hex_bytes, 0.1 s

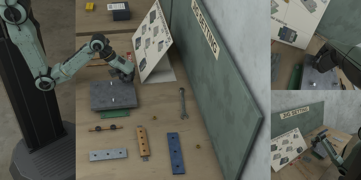R -51 1151 1250, 0 100 0, 98 0 -21, 0, tips 20 46 146, 22 68 147, 8 52 84, -13 49 75. Base. Camera 1223, 0 70 72, 100 0 0

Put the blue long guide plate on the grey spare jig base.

8018017C8800800800FFF8017CA8107F7837811800800800800800800800800800
